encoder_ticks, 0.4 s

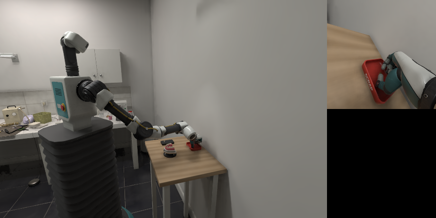R joints 26 35 56 58 -42 -36, 565 -513 869, 24 2 -97, 97 7 24, 6, tips 18 32 106, 18 62 108, 6 43 73, -10 41 64, -22 40 58. Torso joints 441. Base. Camera -430 -959 1441, 78 58 -25, 59 -81 -2
2344,2448,2686,2712,1572,1637,6,18,32,106,18,62,108,6,43,73,-10,41,64,-22,40,58,441,0,0,2048

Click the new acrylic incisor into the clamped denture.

2330,2464,2739,2705,1535,1670,6,18,32,106,18,62,108,7,43,75,-10,40,65,-21,40,58,441,0,0,2048
